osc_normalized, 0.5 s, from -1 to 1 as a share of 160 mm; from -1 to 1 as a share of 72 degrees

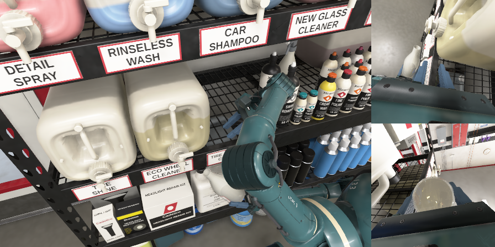R 341 311 738, 17 92 35, -98 19 0, 77. L 390 310 1036, 20 59 -78, 97 -4 22, 28. Camera -114 564 1552, 74 -16 -65, -27 -96 -7

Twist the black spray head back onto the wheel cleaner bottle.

[-0.166, -0.418, 0.166, 0.186, -0.049, 0.039, -0.22, 0.241, -0.226, -0.071, -0.172, 0.093, -0.208, 0.49]
